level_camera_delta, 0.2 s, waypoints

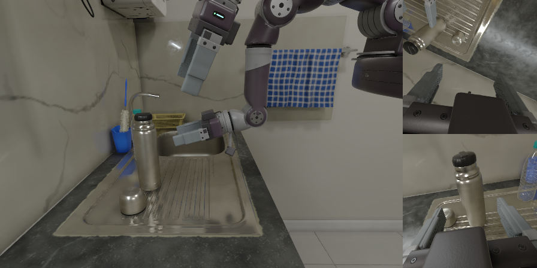R -69 196 627, -97 24 -1, -1 1 100, 94. L -24 22 409, -40 91 12, 15 20 -97, 94. Camera 364, -1 30 95, 100 3 0

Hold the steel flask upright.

R485506500 L492506519499507500500
